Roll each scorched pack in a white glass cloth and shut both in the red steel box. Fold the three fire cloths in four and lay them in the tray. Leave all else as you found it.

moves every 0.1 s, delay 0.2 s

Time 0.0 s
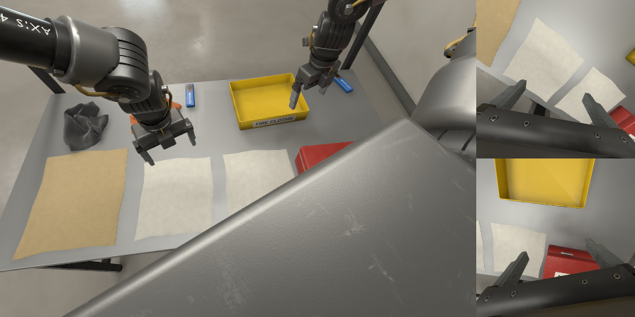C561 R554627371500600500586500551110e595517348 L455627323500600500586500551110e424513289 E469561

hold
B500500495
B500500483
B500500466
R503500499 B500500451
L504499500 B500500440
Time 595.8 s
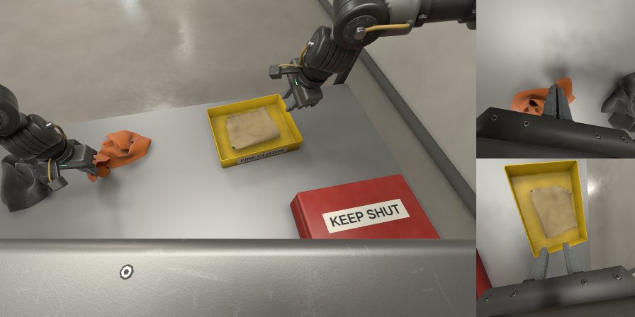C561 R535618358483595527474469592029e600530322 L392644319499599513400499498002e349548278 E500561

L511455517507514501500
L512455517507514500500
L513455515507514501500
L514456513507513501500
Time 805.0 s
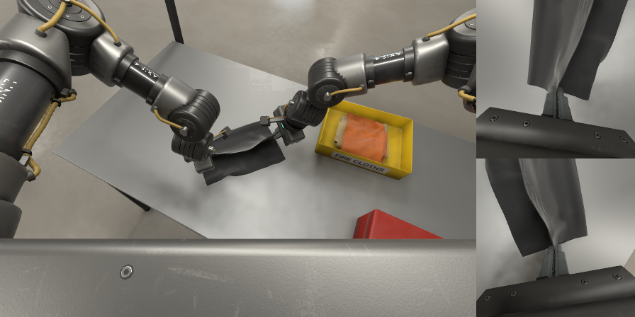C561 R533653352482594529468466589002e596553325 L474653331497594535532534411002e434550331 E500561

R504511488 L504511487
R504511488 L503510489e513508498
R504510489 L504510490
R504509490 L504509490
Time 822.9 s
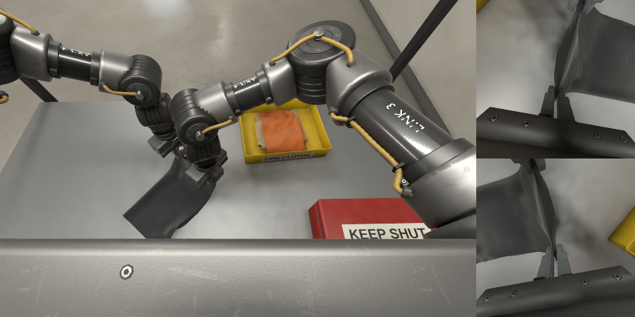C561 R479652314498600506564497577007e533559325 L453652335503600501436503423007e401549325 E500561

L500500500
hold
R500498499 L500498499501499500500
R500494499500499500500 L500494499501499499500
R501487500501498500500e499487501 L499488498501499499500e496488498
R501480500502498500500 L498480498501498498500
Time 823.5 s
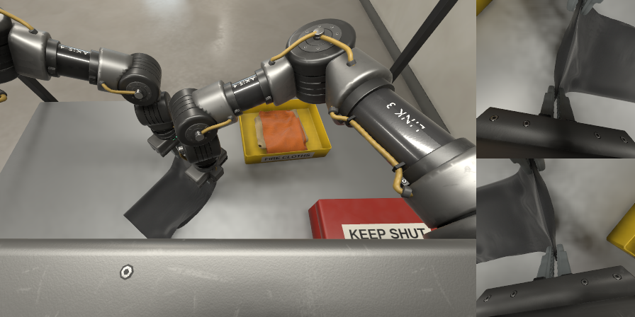C561 R479651313499600506564496577007e533558325 L453651335503600502437503423007e400548325 E500561

R501474500502497499500e498475501 L498474497501497498500
R501471499502497499500e496467500 L499471496501497498500
R501471500502497499500e496464498 L500471496501497498500
R502470500502497499500 L501469498501497497500
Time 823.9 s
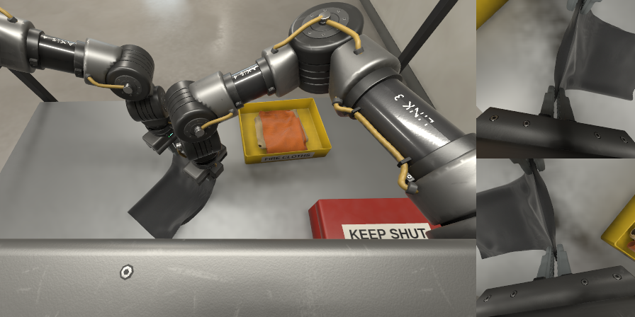C561 R479642314499600509561494579007e532548325 L452642334506600503439506421007e397540323 E500561

R503471500502497498500e498471497 L500471497501497497500
R502468501503496499500e497464495 L500468499501497497500
R503469501503495499500e499461494 L502469499502496498500
R506469502503494498500 L504469500503494498500
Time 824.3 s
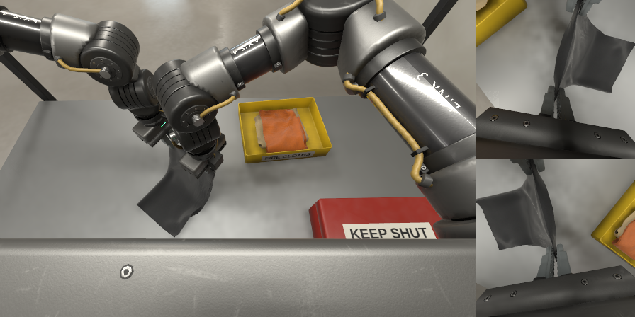C561 R480631314500599512558491581007e531535324 L452631333509599505442510419007e392532320 E500561

R509467504504494498500 L506467500503493497500
R512467506504494498500e508462492 L508467501503493497500
R513467508504493499500e511458490 L510467501503494498500
R516467509504493498500e515461491 L512467501504494498500
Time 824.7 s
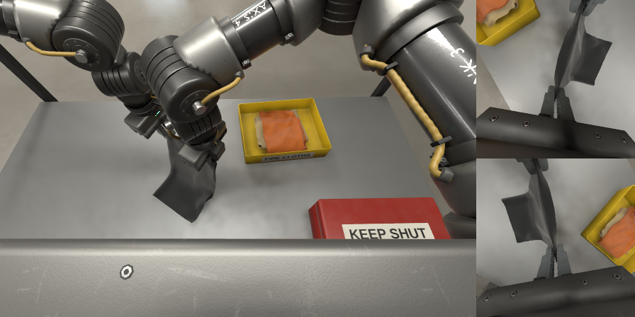C561 R482620315501599516552486584007e533525322 L454620333512599509448514416007e391526318 E500561

R517467509504493498500 L513467501504494497500
R519469510504494498500 L514469501504493497500
R519471511504494499500 L515471502503493498500
R518473511504493499500e523475493 L515474502503493498500
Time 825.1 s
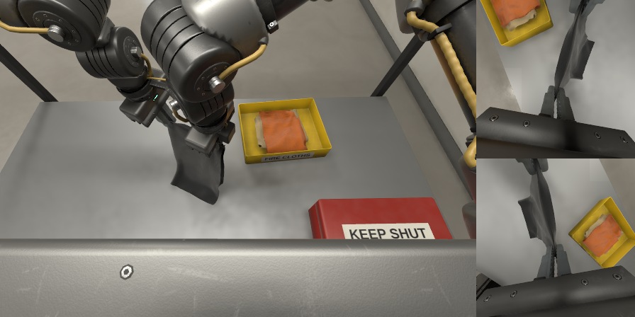C561 R489606318501597522542479588007e540508318 L458606334515598516457521412007e392516315 E500561

R520474513504492499500e522470488 L516474503503493498500
R521474514503492498500e525469487 L517474504503492498500
R523474515503492499500e530475489 L520474505503492499500
R524475517503492499500 L522475506503492499500
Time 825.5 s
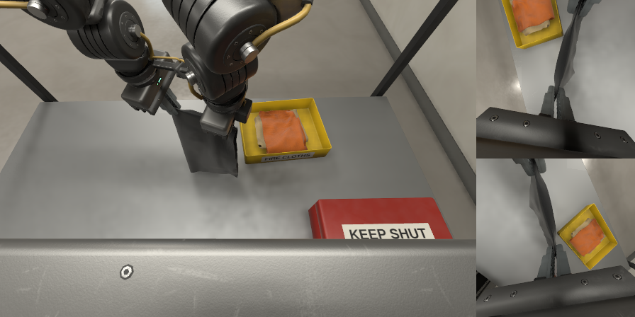C561 R495596322500596527534475590006e547500316 L464596334516597521466525410007e395510314 E500561

R526477519503492499500 L524477508503492499500e526479498
R527479519503492499500 L525479509503492499500
R527482517503492499500 L524482508503492499500
R526485516503491499500 L525486507503492498500
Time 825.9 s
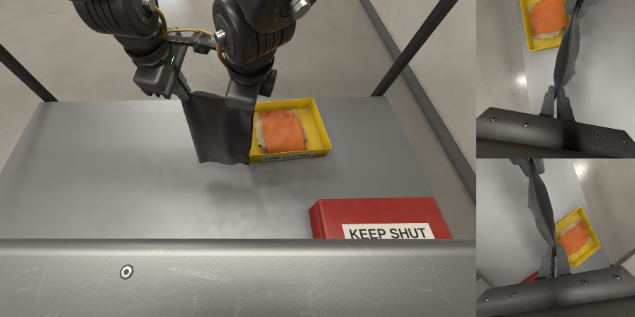C561 R506585330498595531522470593006e563491312 L473585337514595527478530407007e407500313 E500561

R526491514503492499500 L524491506503492499500
R526495513503494499500 L524495505502493499500
R526499511502495500500 L524498505502495499500
R525500511501496500500 L524500504501496500500
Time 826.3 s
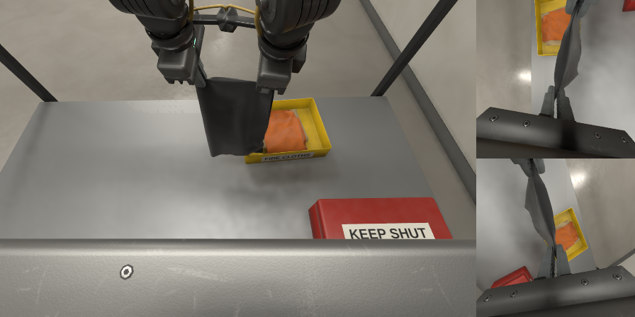C561 R516580336495594534511466593006e577490310 L483580340512594532488534407007e418496314 E500561

R525500510501496500500 L524500504501496500500
R525500510501496500500e528503495 L524500504501496500500
R526500509501496500500 L525500503501496500500
R526499509500496499500 L525500503501496500500
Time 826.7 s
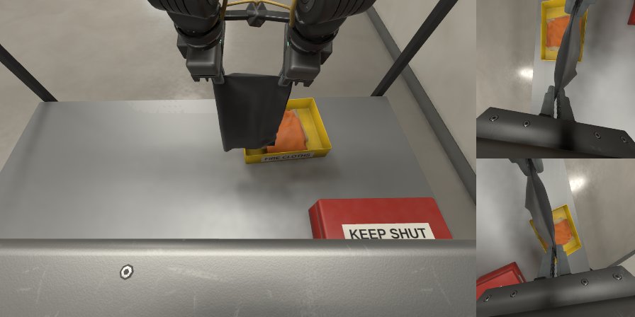C561 R526580340493593536506465593006e588492309 L492580341511593534494535406007e428496316 E500561

R526499508500496499500 L526500503501496500500e529498498
R526500509501496500500 L526500503501496500500
R527500508501496500500 L526499503501496500500
R527500507501496500500 L526499503501496500500
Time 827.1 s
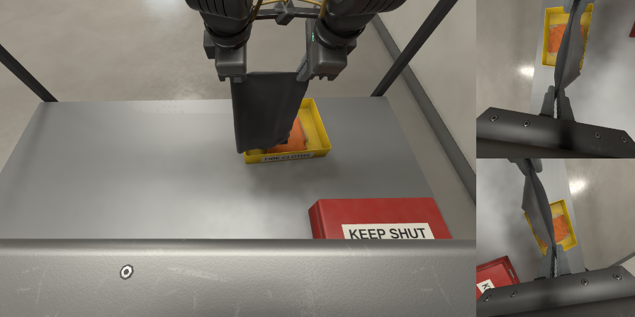C561 R536580343492593536501464593006e600495306 L502580343509593536499536407007e440496315 E500561

R527500507501496500500 L526500502501496500500
R526500506501496500500 L526501502501496500500
R526500506501497500500 L527500502501496500500
R525500505501497499500 L526500502501496500500
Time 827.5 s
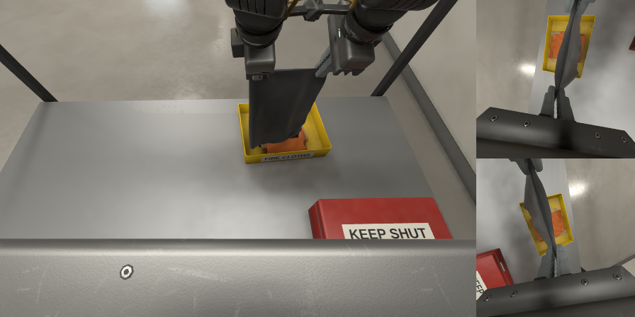C561 R547580346489593536495463593006e611499302 L513580344507593537504537407007e452497314 E500561

R522500503500497499500 L523500501
R516499502 L516500501500498499500
R508499501500499500500 L509499501
R502499501
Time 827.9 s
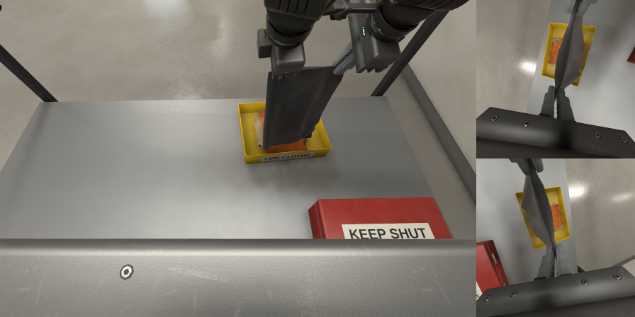C561 R556580348488592536491463592006e618502298 L522580345505592538508537408007e461499313 E500561

hold
hold
hold
hold
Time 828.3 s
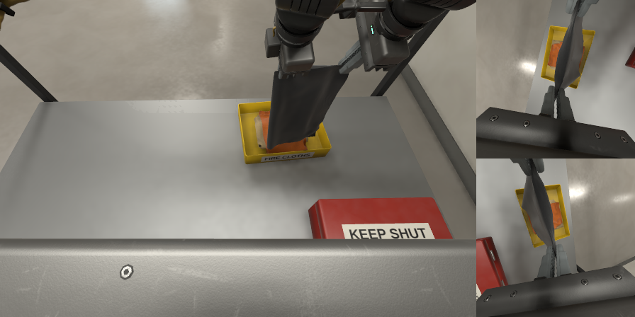C561 R558580348488592536491463592006e620503298 L524580345505592538509537408007e462499312 E500561

hold
hold
hold
hold
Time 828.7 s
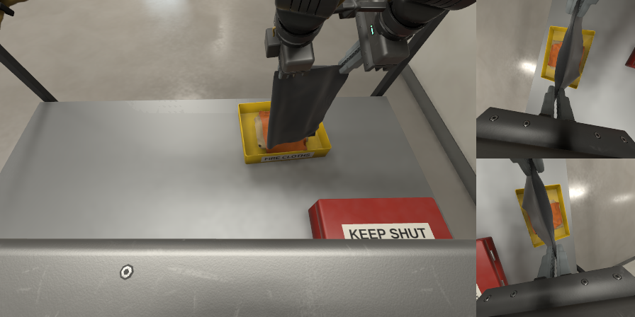C561 R557580348488592536491463592006e620503298 L524580345505592538509537408007e462499312 E500561

hold
R500500499500499500500
hold
R500501501 L499502500
R499503502 L498504502
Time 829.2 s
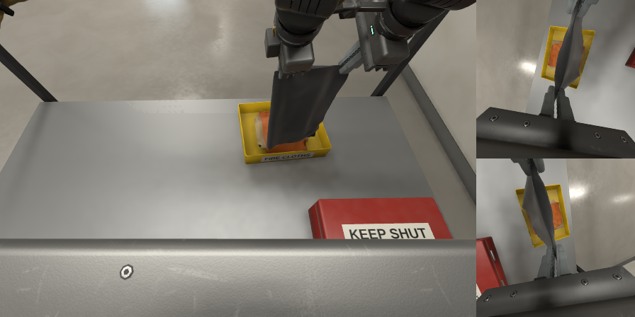C561 R557580348488592536490463592006e620503298 L524580345505592538509537408007e462499312 E500561

R497507504 L497507504
R496511506 L495511506
R496514507 L495514506500500499500e496506505
R496515505 L496515505
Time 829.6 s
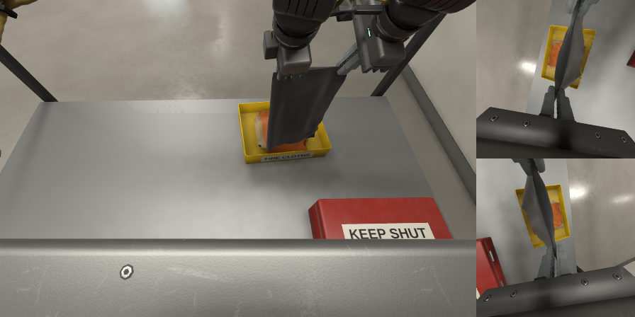C561 R557582350487592536490463592006e619504300 L523583346505592538509537408007e462500314 E500561

R498515503 L498514504
R499513502 L499514502
R500513501499500500500 L500513501499500499500
R500513501 L500513501
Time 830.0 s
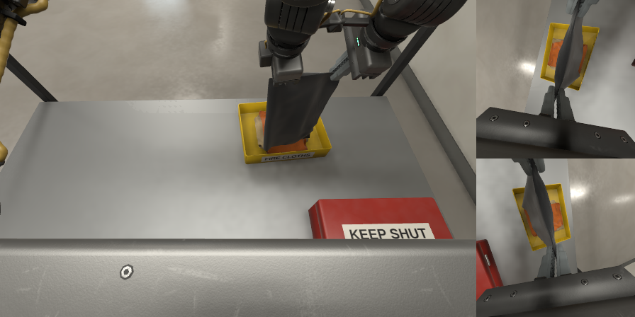C561 R556588351487592536490463592006e618508303 L522588348506592538510537408007e461504316 E500561

R500513501 L499512501
R499512502 L499512501
R500511503 L499511503
R500511505 L499511506
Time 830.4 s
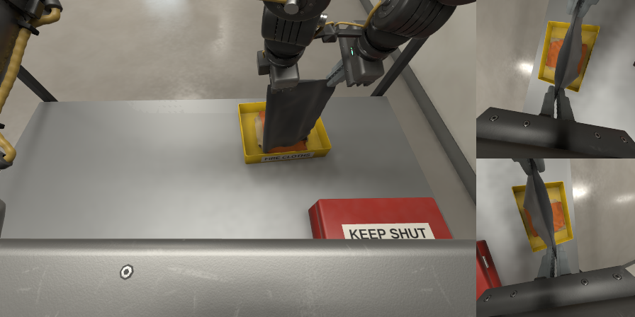C561 R556593352488593535490464593006e618511305 L522593348507593537510536407007e461507318 E500561

R499510508 L499511508
R499511510 L499511510
R498511512 L498511512499500500500
R498511512499500500500 L498511512
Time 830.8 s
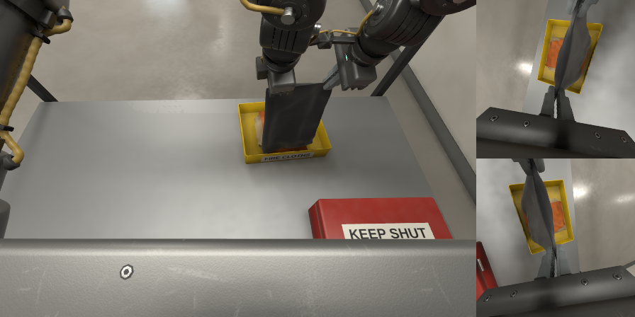C561 R555598355487593535490464593006e617514307 L522598351507593537510536407007e461511319 E500561

R498511513 L498511513
R499511514499500500500 L498511514
R499512515 L498512515499500500500
R499512516e491505508 L499512516
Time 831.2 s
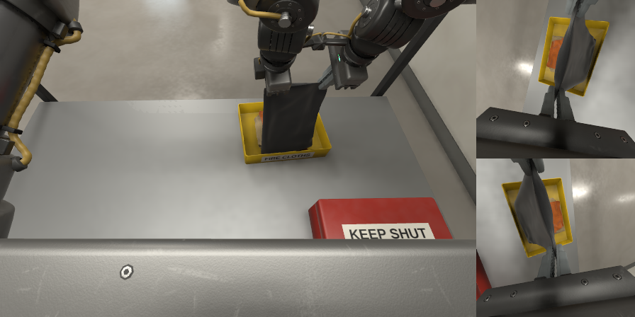C561 R555602360487593534490465593006e615518310 L521602357507593536510535407007e461515321 E500561

R498512516e490505508 L498512516
R498512515500500500500e491507508 L498513515
R498513515e493511508 L498513515
R498513515 L498514515
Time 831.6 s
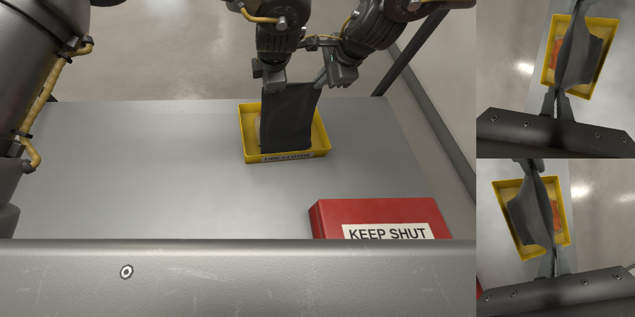C561 R554607365488593533490465593006e612519312 L521607362507594535510534406007e461518322 E500561

R499514515 L498514515
R499514515 L498514514
R498514514 L498514514
R498513514499500500500 L498513514500500500500
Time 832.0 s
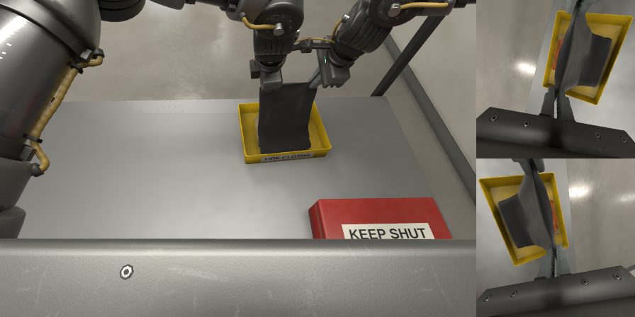C561 R554613372487593533490466593006e608525316 L520613369507594535510534406007e462525324 E500561

R498513513 L498513514499500500500
R498512513 L498512513
R499513512 L499513512e505509500
R499512512500500499500 L499512511
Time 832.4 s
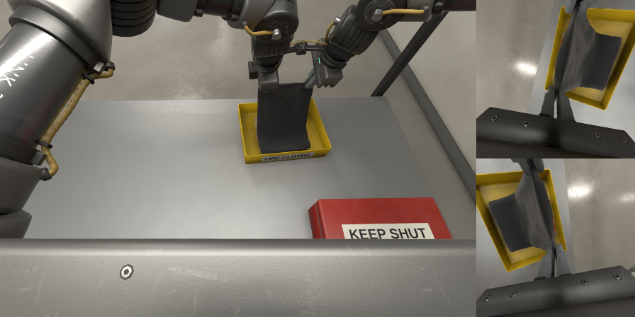C561 R553618377487594532490467594006e606528319 L519618374507594534510533406007e464528324 E500561

R499512510499500499500 L499511510499500500500
R499511509 L498511509
R499511508 L498511509
R499511508499500500500 L499511508
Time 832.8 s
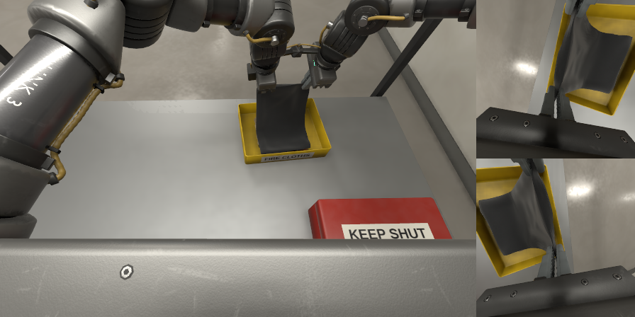C561 R553623382488594531490468594006e602533322 L519623378507594533509532406007e466534324 E500561

R499510507 L500510507e502515501
R500510506 L500509506499500499500
R500508504 L499508504
R499505503 L499506503
